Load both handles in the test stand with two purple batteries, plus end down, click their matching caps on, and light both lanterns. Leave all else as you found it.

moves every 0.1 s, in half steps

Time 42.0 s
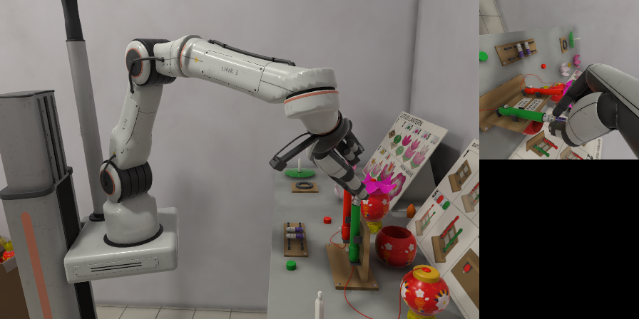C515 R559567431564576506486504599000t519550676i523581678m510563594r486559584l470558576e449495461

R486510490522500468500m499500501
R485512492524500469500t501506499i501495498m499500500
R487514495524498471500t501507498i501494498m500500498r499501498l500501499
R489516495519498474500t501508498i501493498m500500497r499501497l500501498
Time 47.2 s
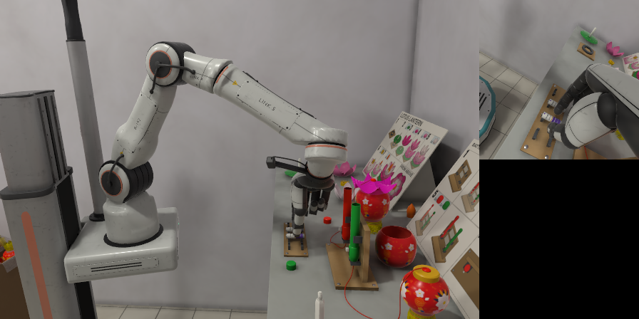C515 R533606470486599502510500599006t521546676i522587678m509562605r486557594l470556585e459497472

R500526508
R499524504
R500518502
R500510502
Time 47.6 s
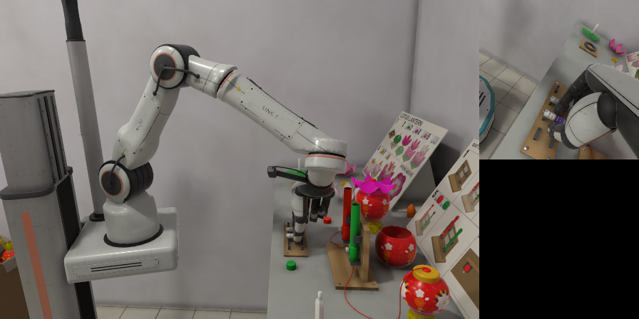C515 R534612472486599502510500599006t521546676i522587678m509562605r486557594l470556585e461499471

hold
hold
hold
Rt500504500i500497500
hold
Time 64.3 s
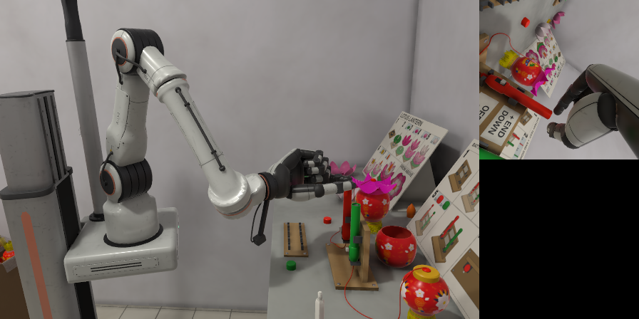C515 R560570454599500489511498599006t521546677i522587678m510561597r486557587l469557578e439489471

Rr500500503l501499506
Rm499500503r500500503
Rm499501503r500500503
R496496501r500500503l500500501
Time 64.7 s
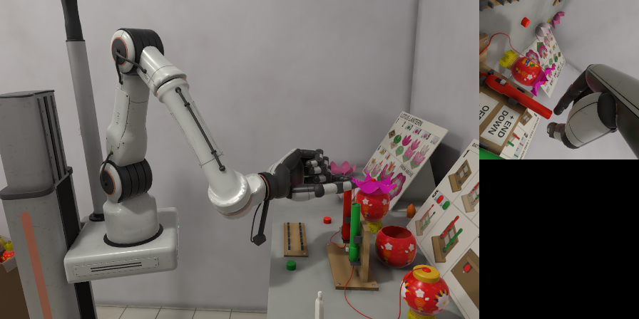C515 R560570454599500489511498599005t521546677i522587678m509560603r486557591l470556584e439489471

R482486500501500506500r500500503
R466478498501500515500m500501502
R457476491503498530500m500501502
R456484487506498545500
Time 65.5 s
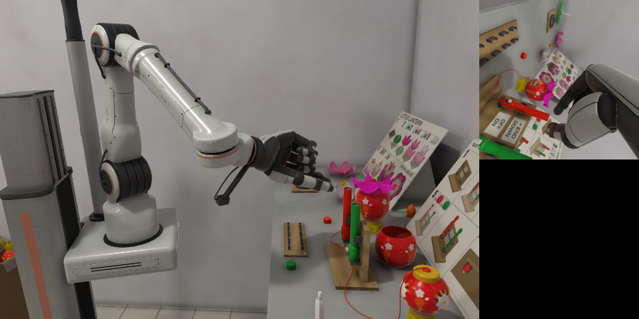C515 R546568450590542490511499599006t521546677i522587678m509561606r486557594l469556584e422484483

R500500500501500502500
hold
hold
Ri500501500
Rt500493502i500509502m500500506
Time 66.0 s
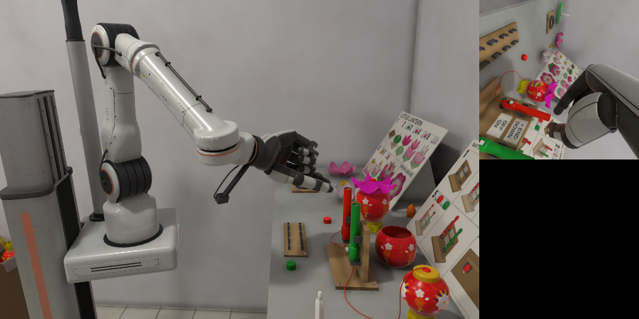C515 R546569449589545491511498599006t521546677i522587678m509562606r486557594l469556584e423484483

Rt499475504i501527504m498507531
Rt500458502i504538502m497539560
Rt501454498i508541498m500572560
Rt501464495i507532496m502573534
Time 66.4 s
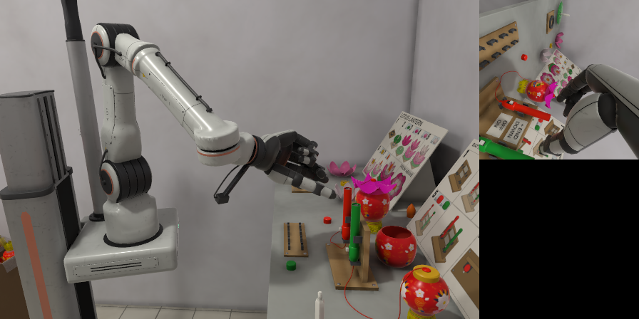C515 R546569449589545491511498599069t521512680i525621682m507585659r486557594l469556584e423484483

Ri507520496m502544508
Rm501519500
Ri502503499
Rt500502501i500496501m500497500
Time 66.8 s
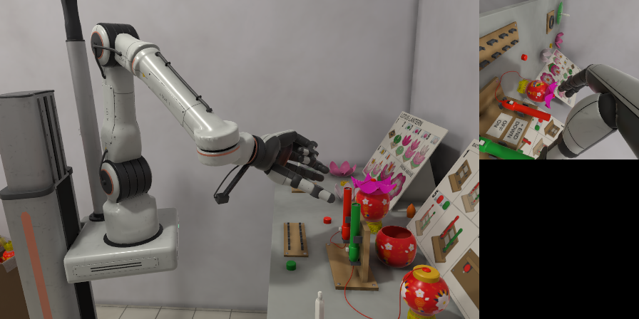C515 R546569449589545491511498599136t522485675i534648677m509648678r486557594l469556584e423484483

R495488497501498504500t500508501i500490501m500489500
R489480493502496511500t500511501i500487500m500489499
R483488486506496524500t500512501i500489500m500489500
R479504478509494537500i500490500m500488500
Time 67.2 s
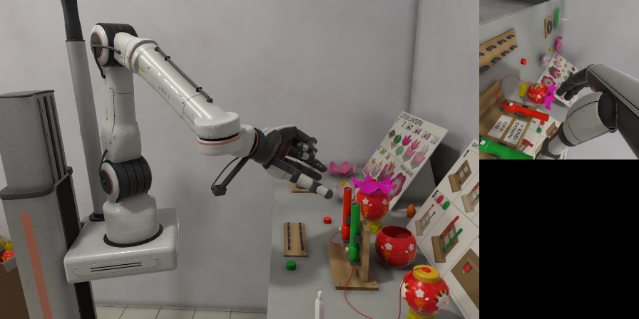C515 R544566449586550493509498600120t522494677i533635678m509637678r486557594l469556584e423484483

R476516473510494550500i500488500m500488500
R474526473508496558500t499503498i500489500m500488500
R475536475506498561500t499508499i500489500m500488500
R479542476501500562500t500510500i500488500m500488500
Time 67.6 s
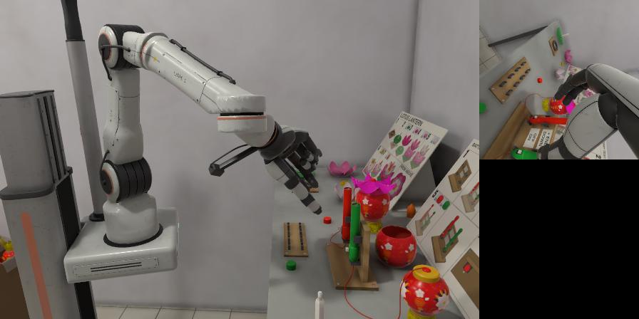C515 R536573443556583501507494600093t521504677i533619678m509619678r486557594l469556584e431486475

R482550479499502562500t500511500i500489500m500488500
R482560481497502561500t500511500i500488500m500488500
R487570486495502554500t500510500i500488500m500488500
R490572489495502544500t500511500i500487500m500488500
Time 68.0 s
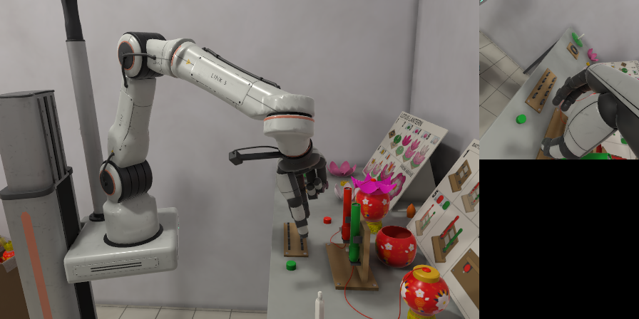C515 R531587438515599500510499599063t521518677i533603678m509602678r486557594l469556584e446492466

R493562494499502531500t500511500i500494500m500495500
R499544498502502515500t500511500i500494500m500495500
R498522500501500504500t500512500i500497500
Rt500507500i500499500m500499500
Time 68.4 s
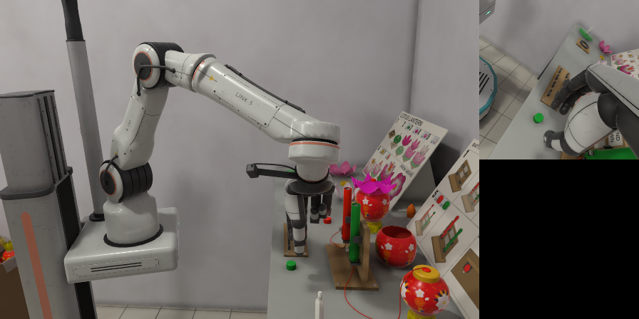C515 R529598437500600501511500599043t521530677i533594678m509595678r486557594l469556584e454498461

Rt500504499i500497499m500497499r500500499
Rt500502500i500499500m500499500r499500500
R497502503i500499500r499500500
R492516508t500505499i500499499m500499499r500500499l501500499
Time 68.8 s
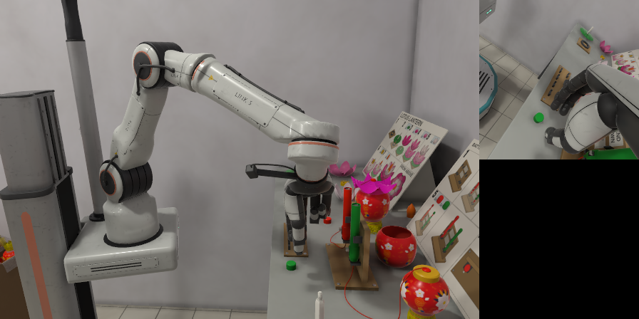C515 R529598438500600500511500599034t521537677i533592678m509593678r485557593l469556584e453497461

R486530513t500501500i500501500m501500500r501500500l501500500
R486538515500502500500t500502500m500501500
R488540514r500500501
R489538510
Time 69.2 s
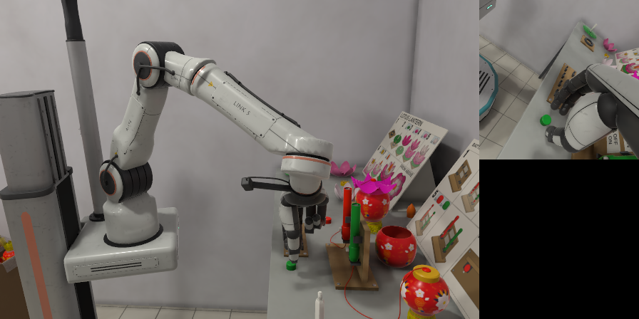C515 R527606440500600500512500599032t521539677i533593678m509593678r486557593l470556584e453497462

R492536508
R495530505
R497524503
R498512501
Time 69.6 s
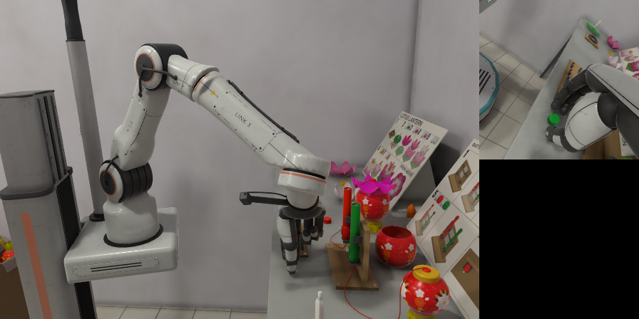C515 R526613441500600500512500599032t522540677i533593678m509593678r486557594l470556584e455498461

hold
hold
Rt500503500i500497500m500498500
Rt500505500i500495500m500496500
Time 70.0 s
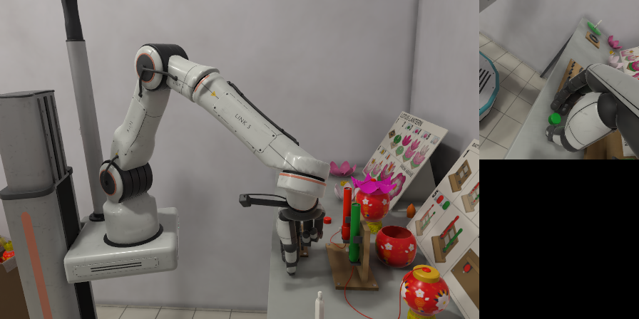C515 R526614441500600500512500599029t522541677i533591678m509592678r486557594l470556584e455498461

Ri500495500m500496500
Rt500504500i500495500m500496500
Rt500504500i500495500m500496500
Rt500504500i500495500m500496500
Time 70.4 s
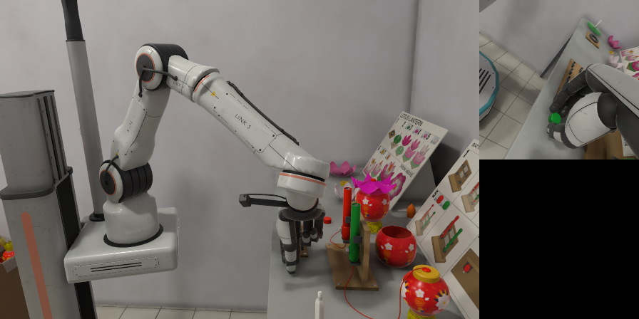C515 R526614441500600500512500599018t522546677i534585678m509587678r486557594l470556584e455498461

Rt500504500i500494500m500495500
Rt500499500i500500499m500495500
Rt500506498i499497498m500499499
Rt501516495i499493497m500496497r500501496l500500497
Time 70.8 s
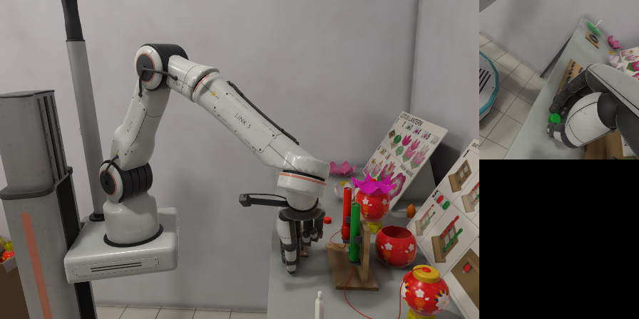C515 R526614441500600500512500599016t522547677i534583678m509585678r486557594l470556584e455498461

Rt501520494i499491498m500494497r500500496l501500496
Rt502517495m500493497r500500496l501501496
R500496502r500500496l501501496
R500484502499500498500i498491497m499492497r500500496
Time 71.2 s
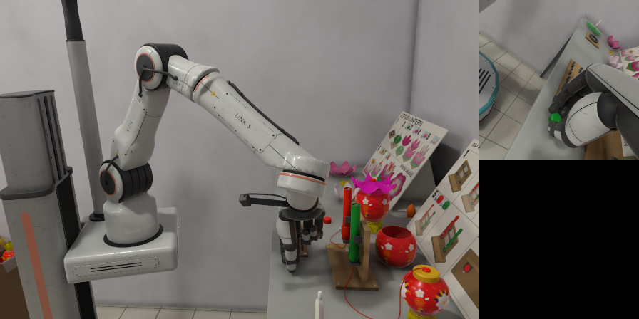C515 R526614441500600500512500599014t521549676i534583678m509585678r486557587l470557579e455498461

R502466500496500493500r500501496l500501497
R507440498495504488500r500501496l500501497
R516422496495510486500
R530406489498516483500m500493497r499501496l500501497
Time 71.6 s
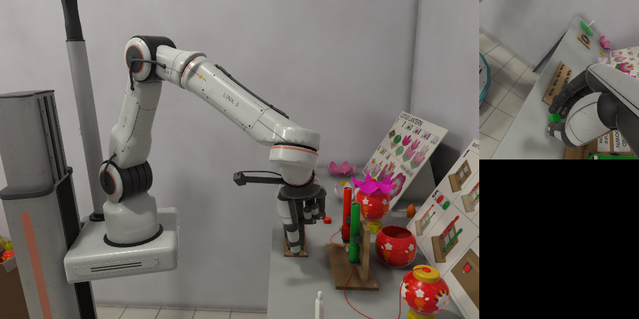C515 R529600440509600496517503599013t521549676i534583678m508585678r486558583l470558575e448494465

R545398484503522480500t503519494i498490496m500492496
R555396478507526479500t503521493i497489496m500491496r499501497l500501498
R560400474509528480500t503524492i497488496m500490495r500502498l500501499
R563400470513530479500
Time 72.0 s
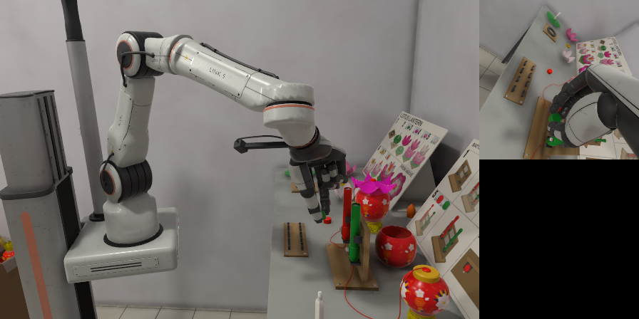C515 R542577435524597498536494593013t521549676i534583678m509584677r486560580l469559573e443491468

R561406468517528480500r500502499
R558416467519528480500
R549434469521526482500
R532472479519518490500
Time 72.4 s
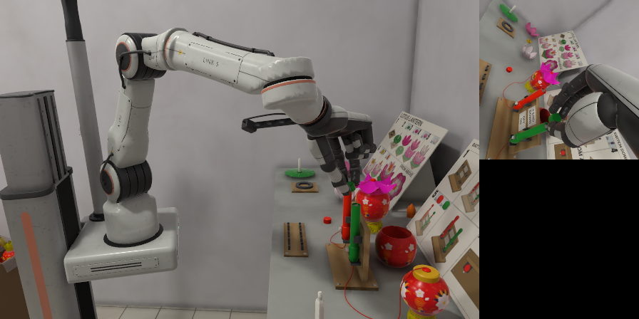C515 R554560429536593506551475582013t521549676i534583678m509584677r486561579l469560572e443492464

R520506486515510498500
R510514494508504500500
hold
hold
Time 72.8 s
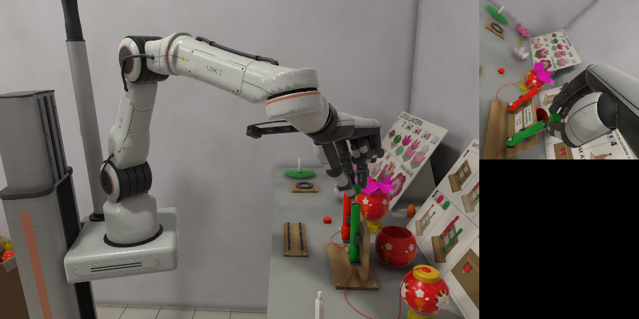C515 R556562428536593510554471579013t521549676i534583678m509584677r486561579l469560572e446494461

hold
R498500501
hold
hold
R497500503
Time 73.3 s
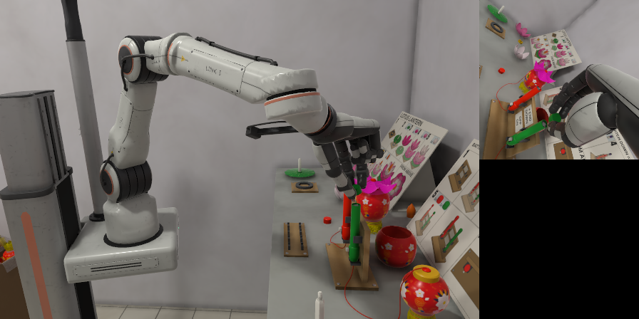C515 R556562428536593510554471579013t521549676i534583678m509584677r486561579l469560572e445494462

hold
hold
hold
R498510501
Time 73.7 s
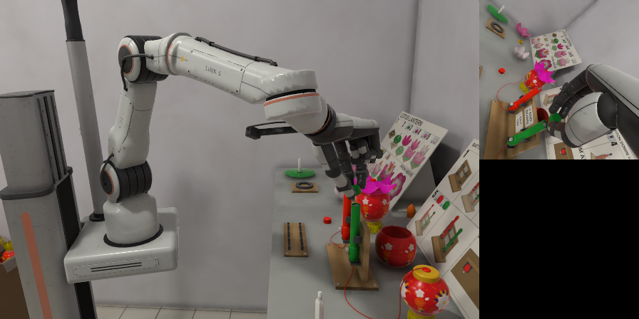C515 R556563428536593510554471579013t521549676i534583678m509584677r486561579l469560572e445494462

R498520501500500498500
R498524501
R498520500
R500514500
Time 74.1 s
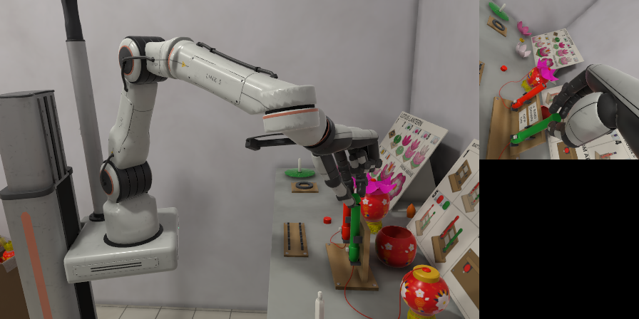C515 R556568428537592510553470579013t521549676i534583678m509584677r486561579l469560572e446494461

R500508502
R503502505500500502500
R507500506499500506500
R511498505496500517500
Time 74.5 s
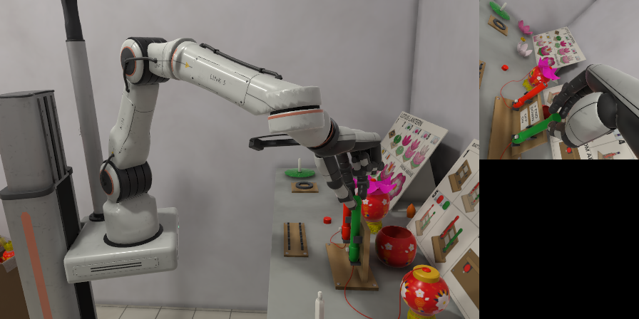C515 R557569429533594510554473579013t521549676i534583678m509584677r486561579l469560572e447495461

R513498505491500529500
R513496505489500534500
R511498505489500534500
R508500502491500529500
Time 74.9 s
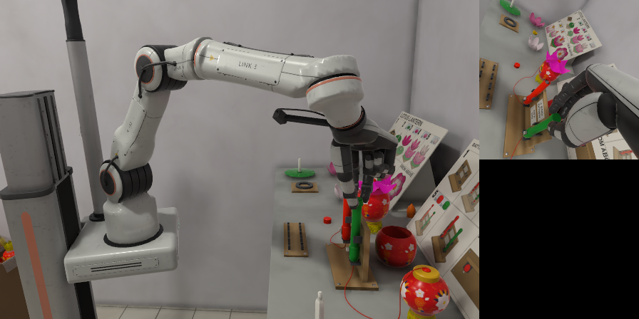C515 R559569429511599504558491581013t521549676i534583678m509584677r486561579l469560572e455499459

R504500501493502521500
R500500502495500511500
hold
R496500501
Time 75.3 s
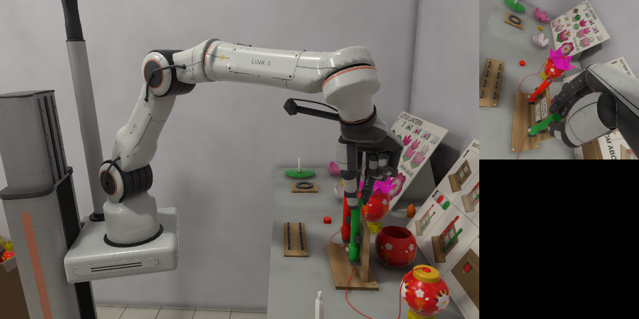C515 R559570429500600500559500581013t521549676i534583678m509584677r486561579l469560572e459502458

hold
hold
hold
R498504501
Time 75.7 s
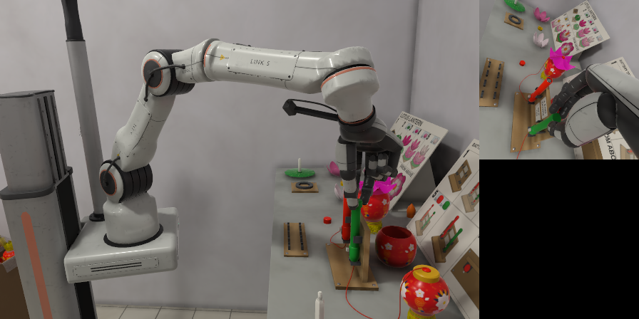C515 R559570429501600500559499581013t521549676i534583678m509584677r486561579l469560572e459502458

R498508501
R498512501
R498514501
Rt504523492
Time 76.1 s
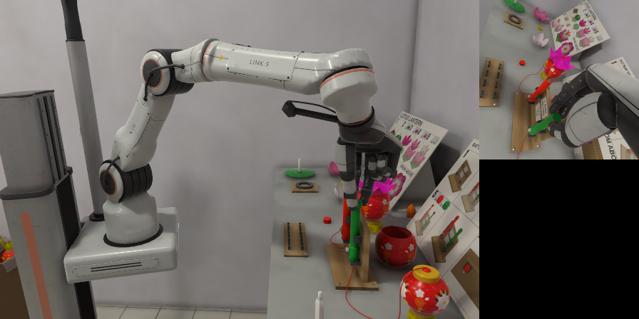C515 R559570429501600500559499581013t522549676i534582678m509584677r486561579l469560572e459501459

hold
R498506500
R498502500
hold
R498502501
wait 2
Rt502512497i499493498m500495499
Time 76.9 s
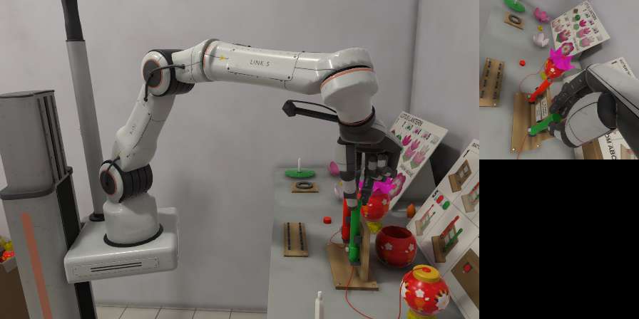C515 R559570429501600500559499581013t522549676i534582678m509584677r486561579l469560572e459502459

Rt500501500i500499500m500499500
Rt500499500i500501500m500501500
Rt500499500i500502500m500502500
Rt500499500i500502500
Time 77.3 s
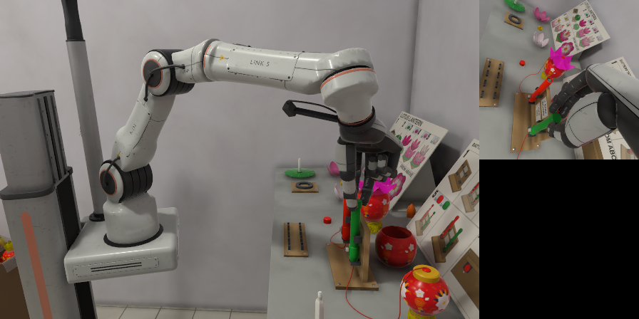C515 R559570429501600500559499581016t521547677i534584678m509586677r486561579l469560572e459502459

Rt500498500i499503500m500503500
Rt500493500i500510500m500508500r500498505l501497503
Ri500508500l500498504
Rt500496500m500503500r500496506l501498508
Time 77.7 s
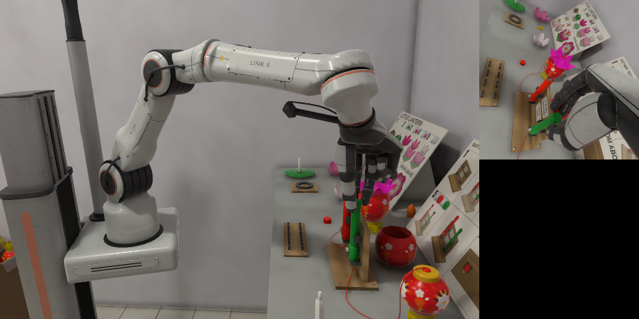C515 R559571429501600500559499581028t521542677i534591678m509592677r486559582l469558574e459502458

Rr500498508l501499505
Ri500499500
Rr500501505l500500502
Rr500500503l500500502
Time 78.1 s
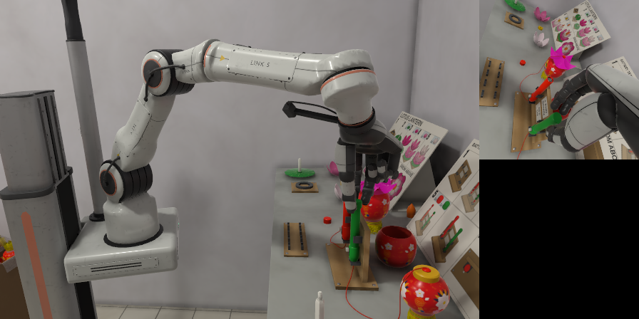C515 R559571429501600500559499581032t521540677i534593678m509593677r486557591l469556581e459502458

Rl500500502
Rl501500502
Rr500500501
Rl501499502
R498496501
hold
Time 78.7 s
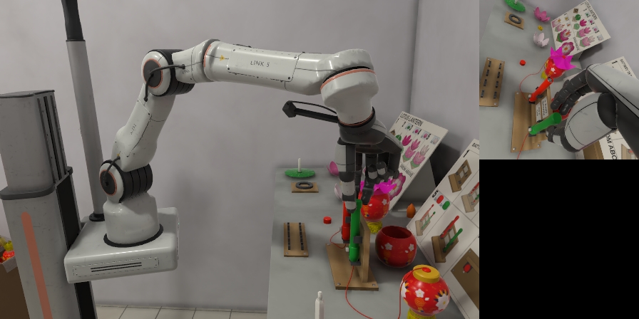C515 R559570429501600500559499581031t521540677i534593678m509593677r486557594l470555585e459502459

hold
hold
R494478509495494497500
R489460520489486493500
R483454537485472492500
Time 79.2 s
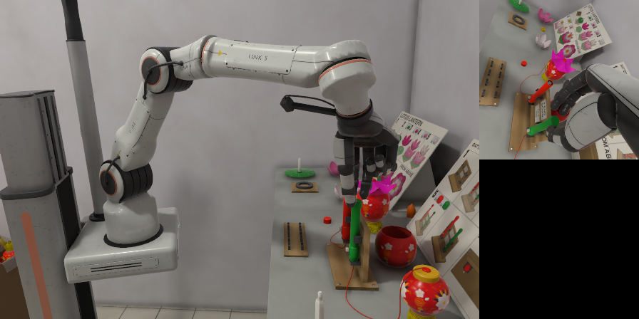C515 R558566430503600497555501584031t521540677i534593678m509593677r486557594l470555585e457500461

R477462550481458493500
R476470562479448495500
R477478567478442497500
R479488567478438497500
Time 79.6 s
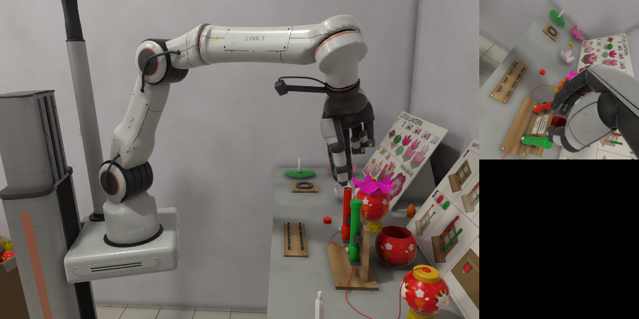C515 R554560442512598483521514597031t521540677i534593678m509593677r486557594l470555585e454495469

R481494568482438500500
R484498566483438502500
R487502563485438502500
R489508561487438503500
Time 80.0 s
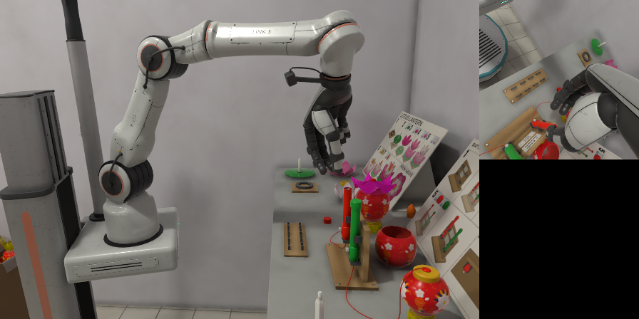C515 R551559456523595477475528593031t521540677i534593678m509593677r486557594l470555585e453493476

R493512562488436505500
R495514561490436506500
R498516557490438506500
R498520557492438508500
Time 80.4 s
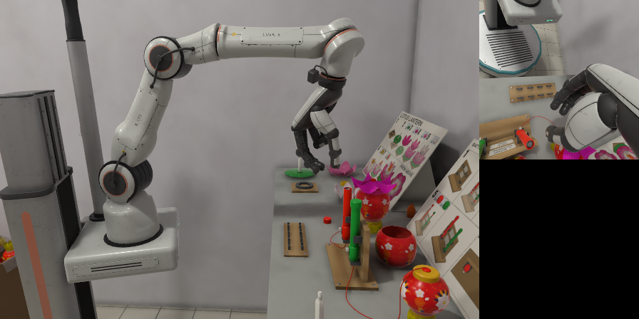C515 R551562469531594482434534567031t521540677i534593678m509593677r486557594l470555585e456494482

R502522558491436510500
R505526557493436511500
R507528557493438513500
R511530556493440513500
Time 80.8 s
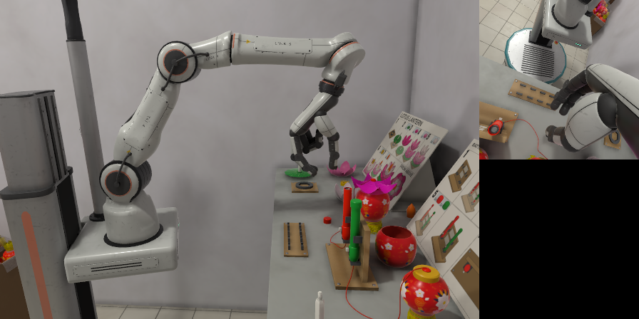C515 R552567481530595490410532531031t521540677i534593678m509593677r486557594l470555585e462497488

R513534557495438513500
R517540556494438515500
R519544556494438517500
R523552557495440519500
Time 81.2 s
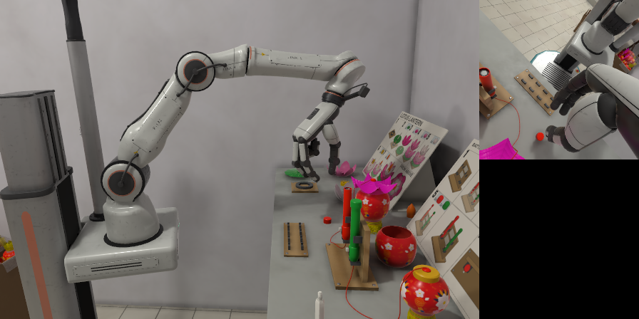C515 R556577495520598499404520478031t521540677i534593678m509593677r486557594l470555585e471503496

R525560558495442519500
R526568552495450519500
R526570545496458517500
R518560527495474511500
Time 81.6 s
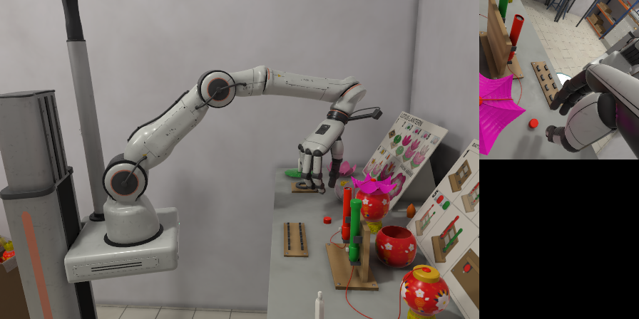C515 R560589506505600501416505445031t521540677i534593678m509593677r486557594l470555585e483516506

R509544513496486507500
R503522503
hold
hold
